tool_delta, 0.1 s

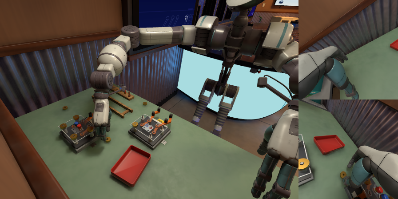R -186 543 501, 1 100 1, -6 1 -100, 22, tips 21 28 153, 22 87 155, 8 54 93. L 311 359 222, -1 100 0, 55 1 84, 119, tips 21 14 152, 30 -130 154, 6 -130 154. Base. Camera 600, 2 56 83, 100 -4 0

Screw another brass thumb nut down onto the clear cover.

R500500507500500500501t500500500i500500500m500500499 B500500500
